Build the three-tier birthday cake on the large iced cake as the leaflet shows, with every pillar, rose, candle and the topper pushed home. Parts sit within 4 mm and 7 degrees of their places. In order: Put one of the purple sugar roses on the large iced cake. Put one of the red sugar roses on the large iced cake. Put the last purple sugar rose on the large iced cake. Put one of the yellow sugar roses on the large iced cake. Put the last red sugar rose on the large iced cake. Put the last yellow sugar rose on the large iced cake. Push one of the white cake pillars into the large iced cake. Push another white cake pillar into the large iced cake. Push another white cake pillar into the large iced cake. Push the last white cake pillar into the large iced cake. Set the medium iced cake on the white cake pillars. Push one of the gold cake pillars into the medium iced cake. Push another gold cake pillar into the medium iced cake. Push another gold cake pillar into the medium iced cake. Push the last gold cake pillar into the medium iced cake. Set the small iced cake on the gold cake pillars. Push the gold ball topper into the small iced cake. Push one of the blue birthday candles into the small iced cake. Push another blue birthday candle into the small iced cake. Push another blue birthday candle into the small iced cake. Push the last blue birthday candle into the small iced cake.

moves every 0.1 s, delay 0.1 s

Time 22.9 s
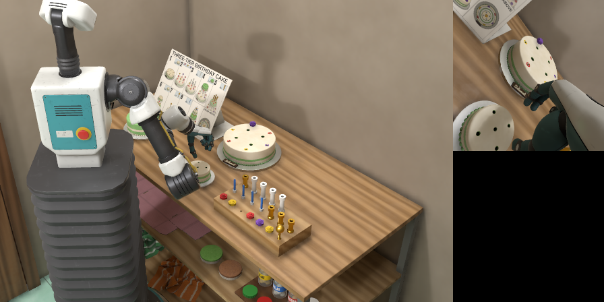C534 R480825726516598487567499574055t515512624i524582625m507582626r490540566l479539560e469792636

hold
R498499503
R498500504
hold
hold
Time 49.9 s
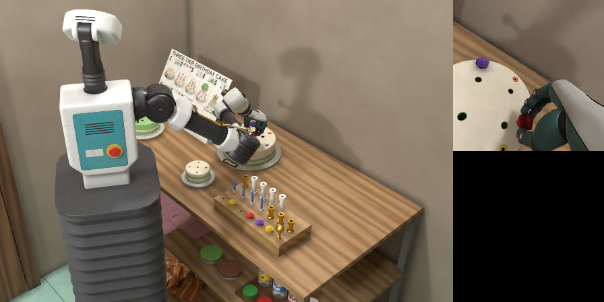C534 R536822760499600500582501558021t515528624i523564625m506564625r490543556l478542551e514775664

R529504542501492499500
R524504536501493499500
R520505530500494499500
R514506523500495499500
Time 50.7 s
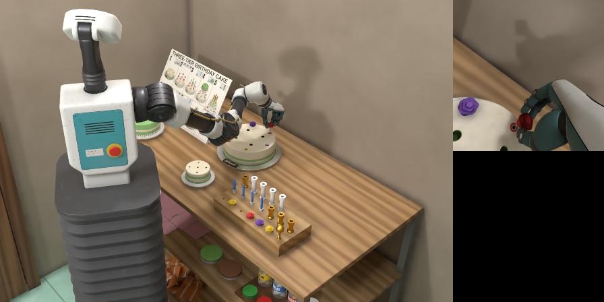C534 R550826780500600500574500567021t515528624i523564625m506564625r490543556l478542551e500775688

hold
R498498499
R498498499501500499500
R497499497502500497500
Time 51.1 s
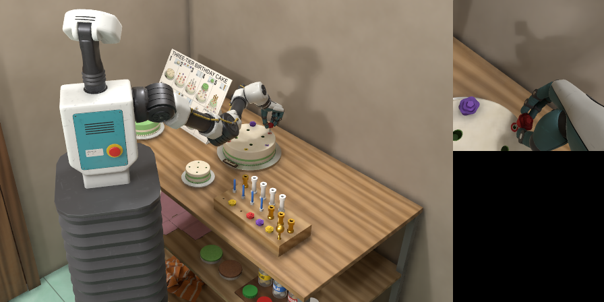C534 R550826780501600500574500567021t515528624i523564625m506564625r490543556l478542551e500775688

R496500496502500497500
R497500497501500498500
R498501498
R499504499
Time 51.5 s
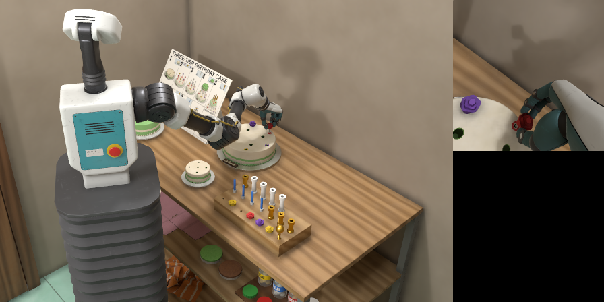C534 R549827779504600502574496567021t515528624i523564625m506564625r490543556l478542551e500777686

R499506499t499507499m500496498
hold
hold
hold
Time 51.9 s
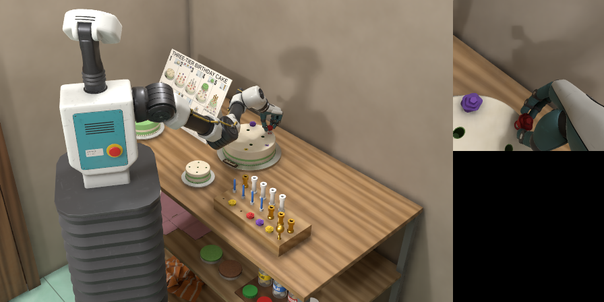C534 R549829780504600502574496567021t514528625i523564625m506564625r490543556l478542551e499778686

Rt501508498i500497499
hold
R499497497
R499497496
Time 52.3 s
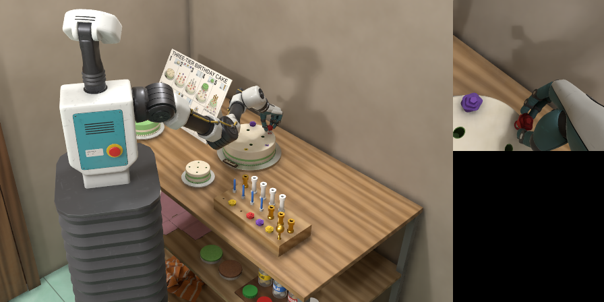C534 R549829779504600502574496567021t514528624i524564625m506564625r490543556l478542551e499778686

hold
hold
R499507499
R499515499
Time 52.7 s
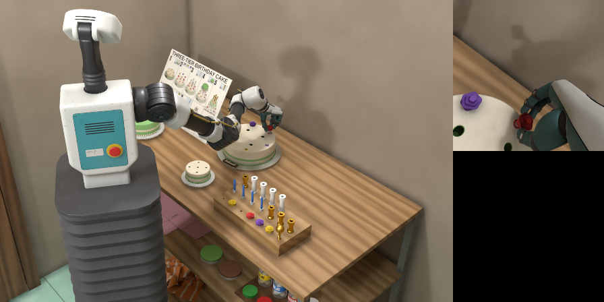C534 R549829779504600502574496567021t514528624i524564625m506564625r490543556l478542551e500778685

R498513498
hold
hold
hold
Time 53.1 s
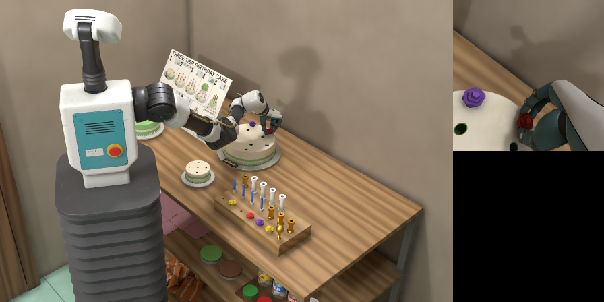C534 R549834779504600502574496567021t514529624i524564625m506565625r490543556l478542551e498778686

Rt501503499i500498499m500498499
R499497499t499500500i500499500m500499500
Rt500498500i500502500m500502500
Rt500496500i500504500m500504500
Rt500494500i500507500m500507500r500499502l500499501
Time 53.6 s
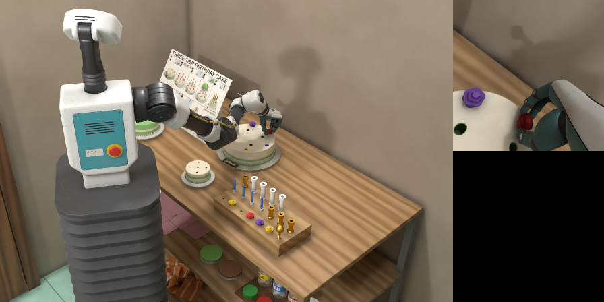C534 R549834779504600502574496567024t514527624i524566625m506566625r490543556l478542551e498778687

Rt501495500m500505500r500497503l500500503
Rr500498506l500499503
R499491499t501490500i500510500m501510500r500499504l501498506
R499480498t500490500i500510500
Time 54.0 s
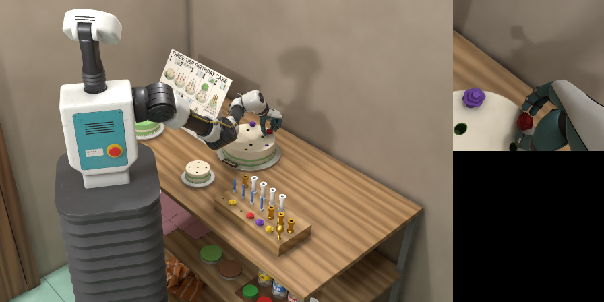C534 R549834779504600502574496567036t515521624i524572625m506572625r490540560l478541554e498778686

R493473492r500500502l500500503
R481474482r500500502l500500502
R470478472r500500502
R462482465r500500502
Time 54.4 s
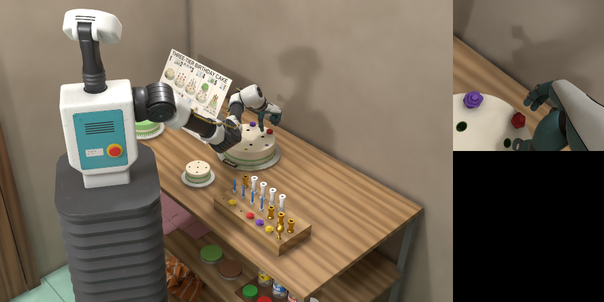C534 R545825775504600502574496567055t515512624i524581625m507581625r490540563l478539559e506779675

R457485461r500500502
R454488459499500502500r500500502
R453490460
R453491460
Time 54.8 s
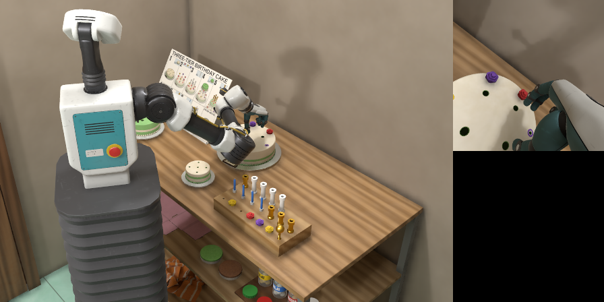C534 R528819759504600502574496567055t515512624i524582625m507582625r490540566l478539559e517773658

R455493460
R456494461
R459496464499500501500
R463498469
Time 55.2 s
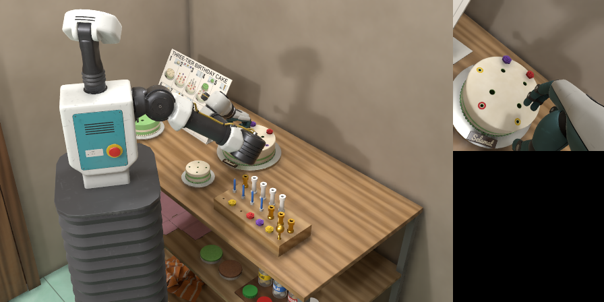C534 R513817745503600502574496567055t515512624i524582625m507582625r490540566l478539559e522768651

R469501475499500501500
R476505481
R483506487
R491504494
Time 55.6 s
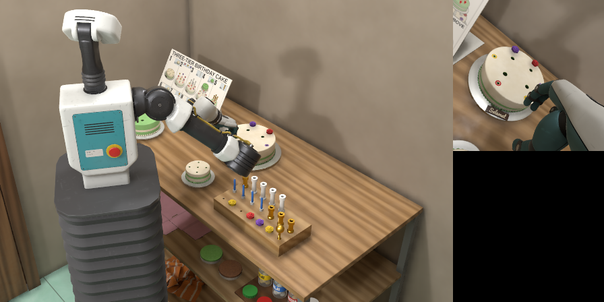C534 R501817734502600501574497567055t515512624i524582625m507582625r490540566l478539559e516776643

hold
hold
hold
R498499501
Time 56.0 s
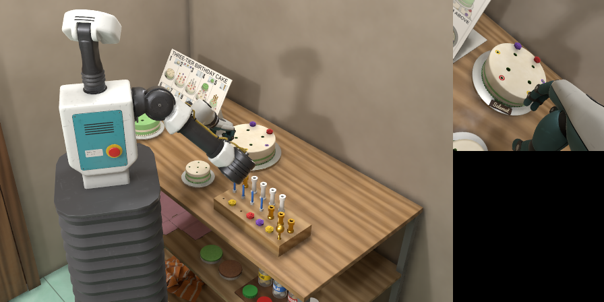C534 R499819732502600501574498567055t515512624i524582625m507582625r490540566l478539559e513780641

R498500502
R498500503
hold
R498499501
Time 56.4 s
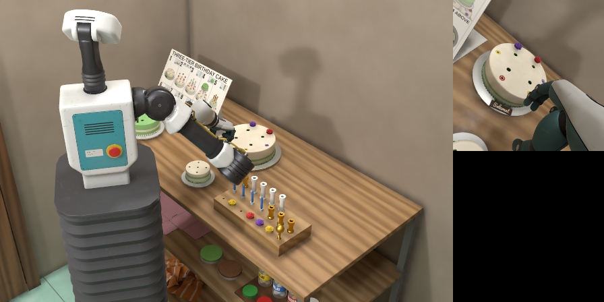C534 R499819733502600501574498568055t515512624i524582625m507582625r490540566l478539559e512781642

hold
hold
B500500498
B499501490
B498502477
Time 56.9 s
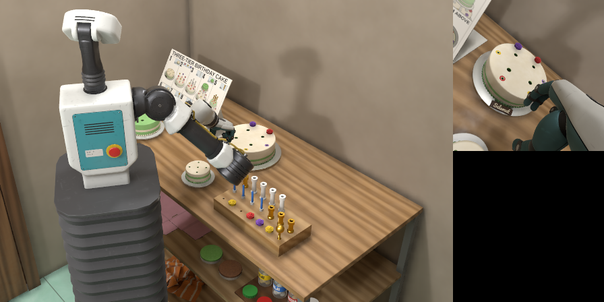C534 R500819733502600501574498567055t515512624i524582625m507582625r490540566l478539559e512782640

B497503464
B496503453
B495504442
B494505434
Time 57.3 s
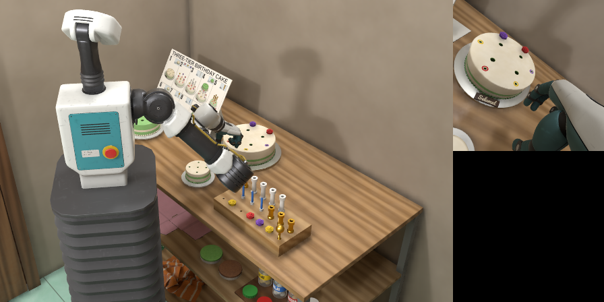C534 R509819720502600501581498558055t515512624i524582625m507582625r490540566l478539559e511782625

B494506427
B493506424
B493506421
B493506420
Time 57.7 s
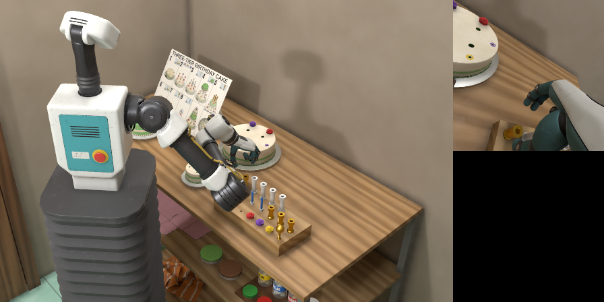C534 R524819693502600500592498540055t515512624i524582625m507582625r490540566l478539559e505782600

B494506422
B494506429
B494505434
B495504443
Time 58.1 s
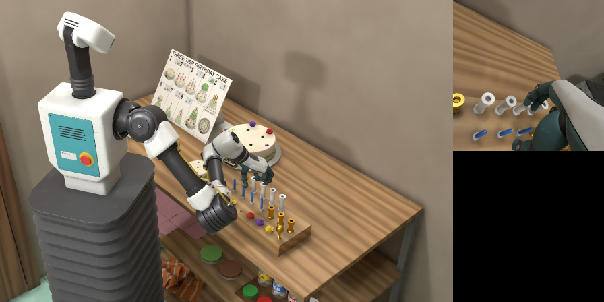C534 R533819663502600500598498519055t515512624i524582625m507582625r490540566l478539559e494781577

B496503453
B497503465
B498502477
B499501489
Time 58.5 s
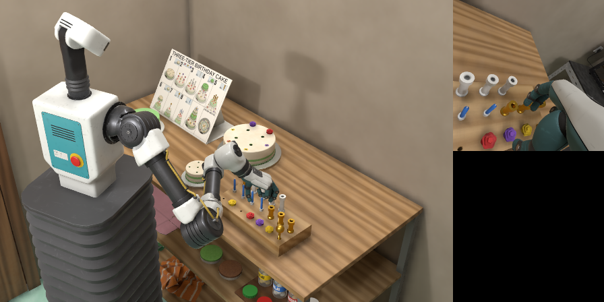C534 R535819646502600500600498507055t515512624i524582625m507582625r490540566l478539559e488781567

hold
hold
R500500501500500501500 B500500500
R500501500500500502500
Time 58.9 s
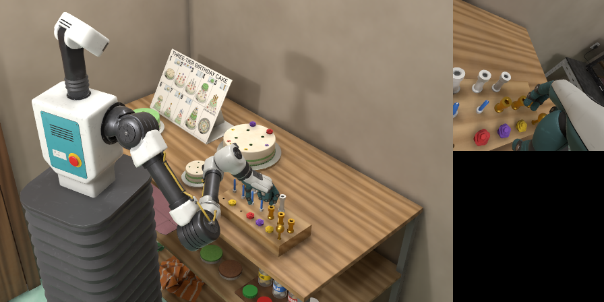C534 R535819644502600499600498505055t515512624i524582625m507582625r490540566l478539559e487781565

R500505500500500502500
R500509501
R499507502
hold
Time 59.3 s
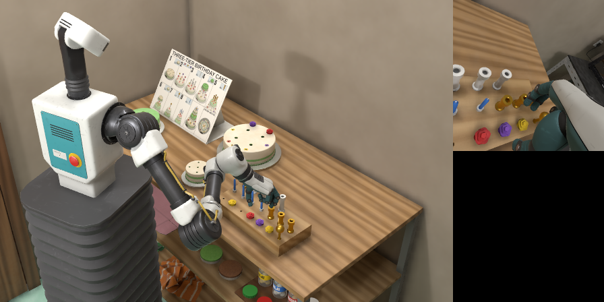C534 R535821643500600500600500505055t515512624i524582625m507582625r490540566l478539559e487781565

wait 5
R499499501
hold
hold
hold
R499512501t500505500i500495500m500495500
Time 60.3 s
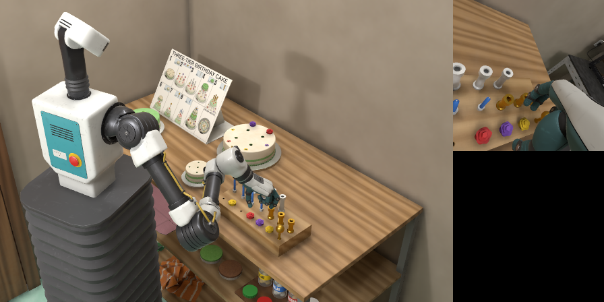C534 R535822643500600500600500505055t515512624i524582625m507582625r490540566l478539559e486782565

R500526501
R499533501t500505500i500495500m500495500
R499529501t500504500i500495500m500495500
R499524501t500504500i500495500m500495500
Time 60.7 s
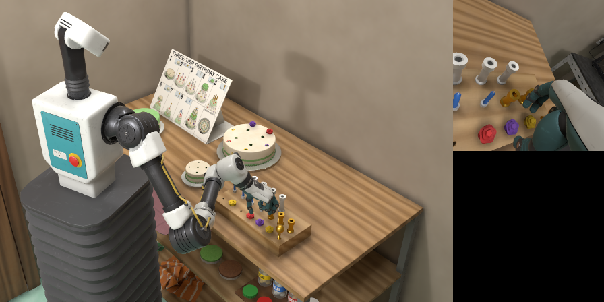C534 R535832643500600499600500505044t515517624i524576625m507576625r490540566l478539559e476790569

R500521501t500504500i500495500m500495500
R500516501t500504500i500495500m500495500
R499511501t500504500i500495500m500495500
R499505501t500504500i500495500m500495500
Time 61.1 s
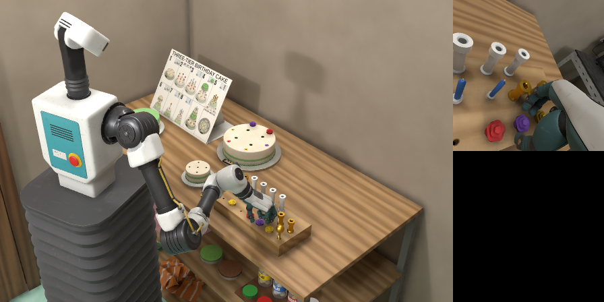C534 R535840643500600499600500505034t515521624i524570625m507570625r490540566l478539559e472793571

Rt500504500i500495500m500495500
Rt500504500i500495500m500495500
Rt500505500i500495500m500495500
Rt499500500i500495500m499500500
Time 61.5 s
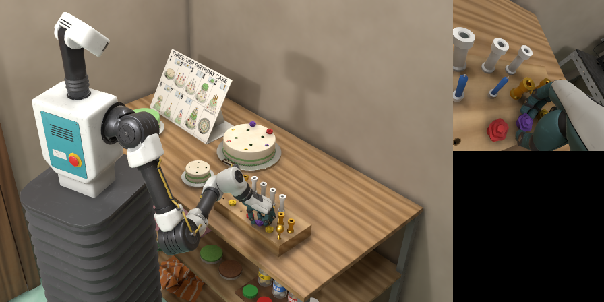C534 R535841643500600500600500505023t515525625i524563625m507564626r490540566l478539559e471793571

Rt500503499i499499499m500498499
Rt501507498i499498499m500496498r500500499l501500499
R499495501t501508498r500500497l501500497
R499487501
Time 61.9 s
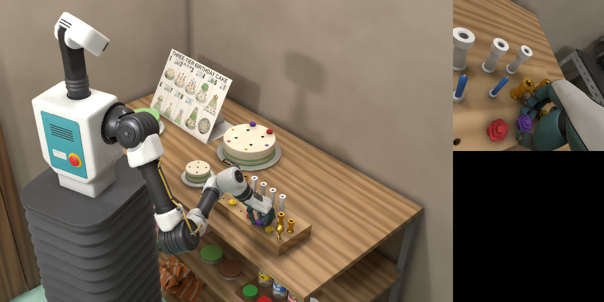C534 R535841643500600500600500505022t515526624i524563625m506563625r490540565l479539559e472793571

R500476502r500500497l500500497
R500467502i499497499r500500497
R503460508500498500500r500500497l500501498
R507456518500495500500
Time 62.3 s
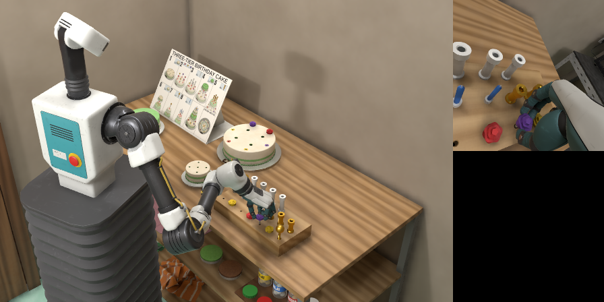C534 R535833644500600500600500505022t515527624i524563625m506563625r490540562l479539556e476790569

R513458530500492500500r500501498l500501498
R517466540500489500500
R520475546500488500500
R521483550500487500500r499501499l500501499
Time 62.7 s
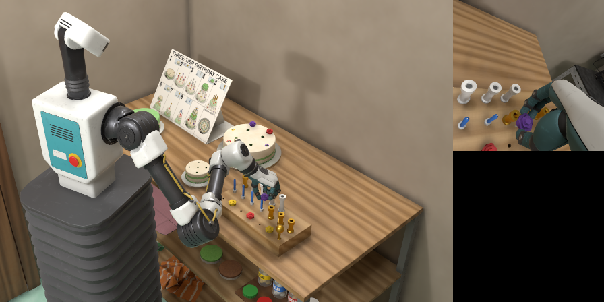C534 R541817656500600500599500517022t515526624i523563625m506563625r490541559l478540553e486790582

R522489551500486500500
R522494551500485500500t500508499i500496499r500501499
R523498551500485499500m500495498r500501498
R522501551500486499500t500509498l500500499
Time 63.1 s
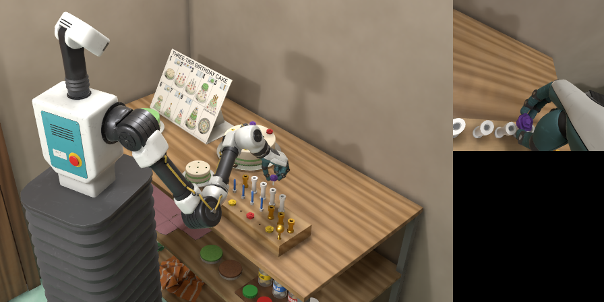C534 R550813676499600499593501536021t515527624i524562625m506563625r490542558l478541552e487793607

R522504550500486499500
R522506550501486499500
R521508547501487499500
R519510544501488499500
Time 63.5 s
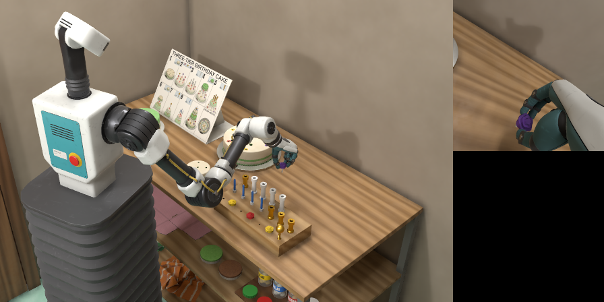C534 R559815697500600499584501553021t515527624i524562625m507563625r490543557l478541552e488789628

R517511537500489499500
R514511531500491499500
R510510523501494499500
R507511516501496500500
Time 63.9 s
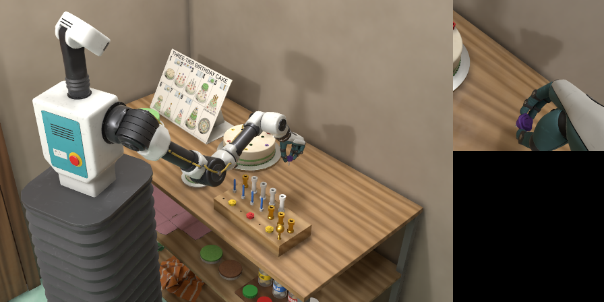C534 R565819710500600499577501564021t515527624i524562625m507563625r490543557l478541552e489782640

R504509509501497500500
hold
hold
hold
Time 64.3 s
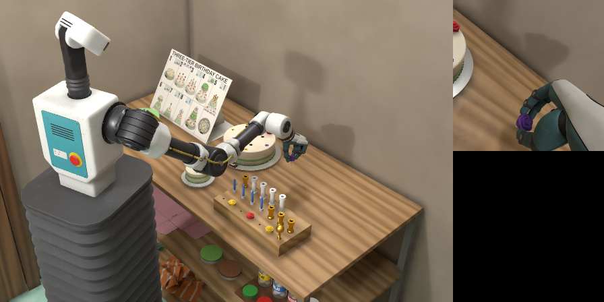C534 R568823716500600500573500568021t515527624i524562625m507563625r490543557l478541552e490778645

hold
hold
Rt502508498i499496499r500501499l500500499
R499497498
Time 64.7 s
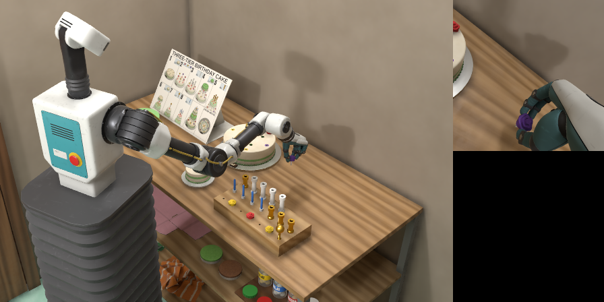C534 R568823715500600500574500568021t515527624i524562625m507563625r490543556l478541551e490778645

hold
hold
R498498499
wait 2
B504506500
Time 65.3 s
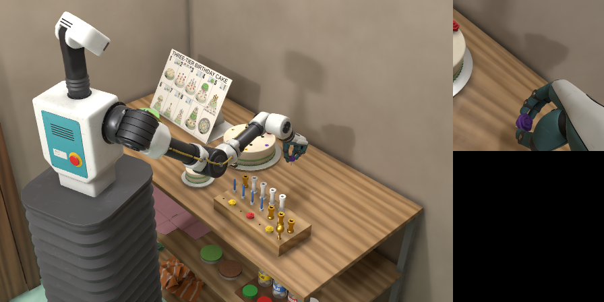C534 R568823715500600500574500568021t516527624i524562625m507563625r490543556l478541551e490778644

B511516500
B520528500
R495498506499500499500 B527538500
B533546500
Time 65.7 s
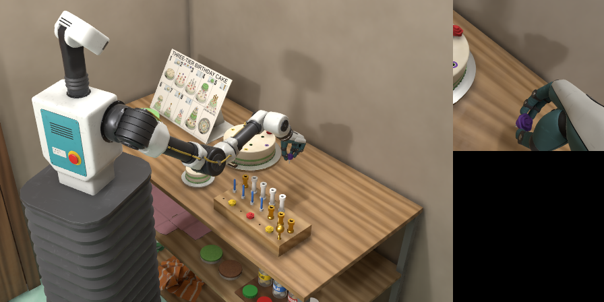C534 R565823720500600501574500568021t516527624i524562625m507563625r490543556l478541551e487779651

B536550500
Rt500509498m499496499 B535550500
B532546500
B527538500
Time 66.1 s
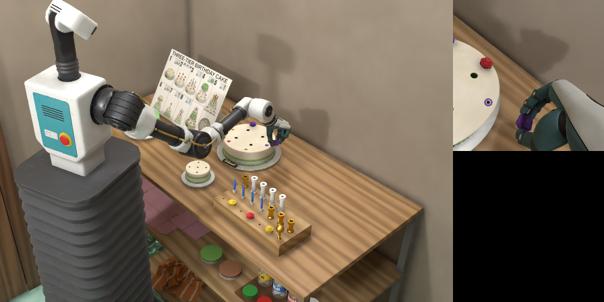C534 R551823747501600499574500568021t515527624i524562625m506563625r490543556l478541551e473778678

B520527500
Rt500506499i499497499m500497499l501500501 B512516500
Rr500499501
Rr500499502l501500502
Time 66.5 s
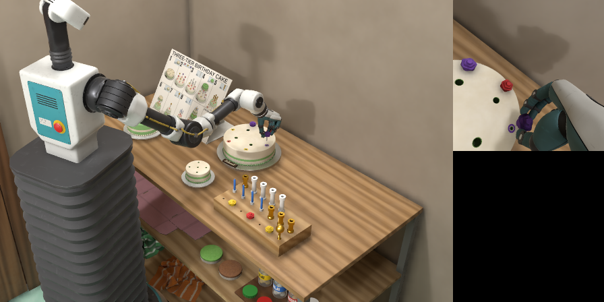C534 R545823758501600499574500568022t515526624i524562625m506563625r490543556l478541551e469779686

hold
hold
hold
hold
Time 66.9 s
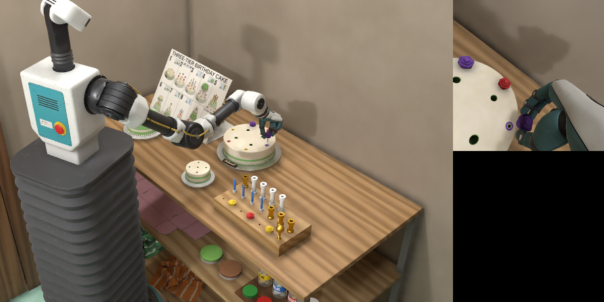C534 R546823756500600500574500568022t515526624i523562625m506563625r490542558l478541553e469778687

hold
hold
hold
hold
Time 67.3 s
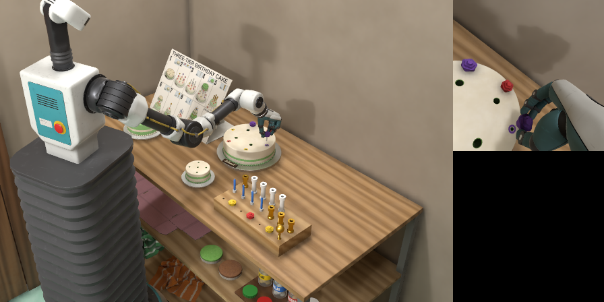C534 R546823757500600500574500568022t515526624i523562625m506563625r490542558l478541553e469778687

hold
hold
R498498500
R499503499
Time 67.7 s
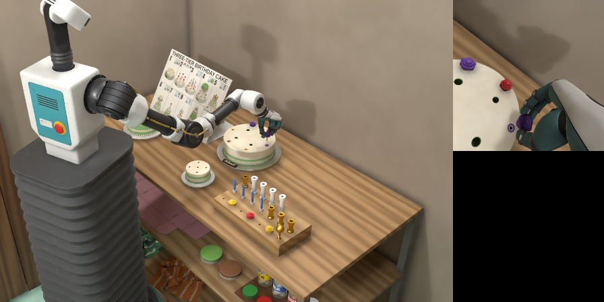C534 R546823757500600500574500568022t515526624i523562625m506563625r490542558l478541553e469778687

R499508499
R499507499
hold
R498498499
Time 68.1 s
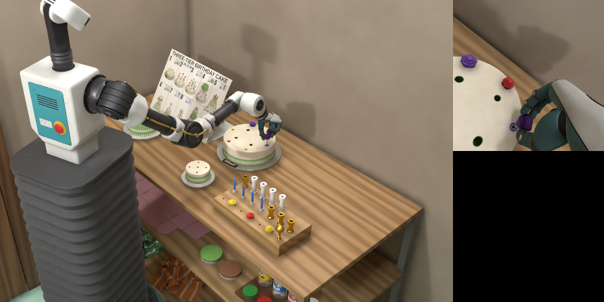C534 R546826757500600500574500568022t515526624i523562625m506563625r490542558l478541553e468779687

R498498499
hold
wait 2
R498497500
hold
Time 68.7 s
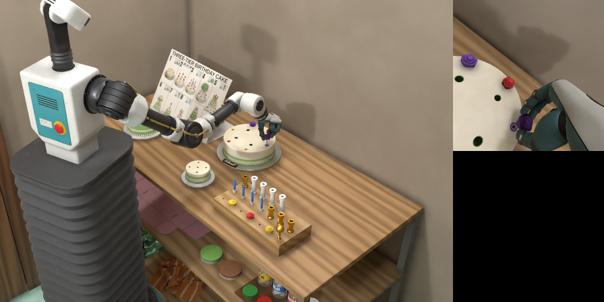C534 R546826757500600500574500568022t515526624i523562625m506563625r490542558l478541553e468779687

hold
R499498500
hold
hold
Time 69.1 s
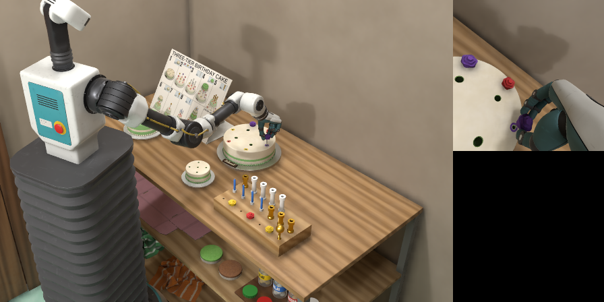C534 R546826757500600500574500568022t515526624i523562625m506563625r490542558l478541553e468778687

R498501499
R498504499
R498507499
R499506499500500499500
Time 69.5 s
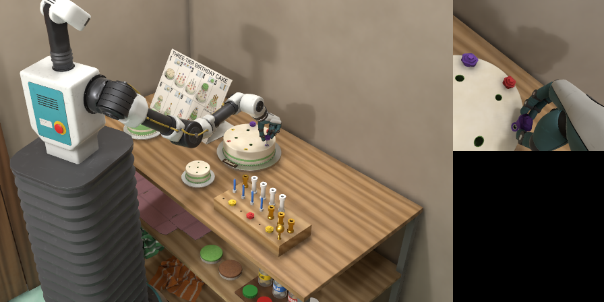C534 R546828757500600500574500568022t515526624i523562625m506563625r490542558l478541553e468779687

R499503500
hold
hold
hold
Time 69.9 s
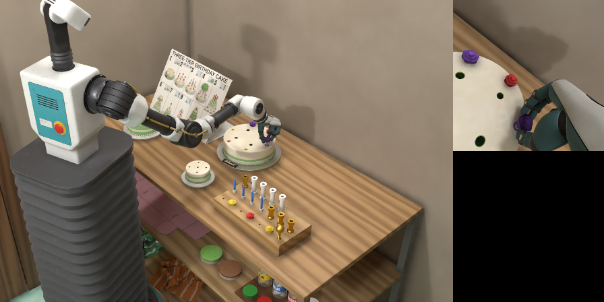C534 R546829757501600500574500568022t515526624i523562625m506563625r490542558l478541553e468779687

R498507499
R498515499
R498513499t499506499r500500501
hold
hold
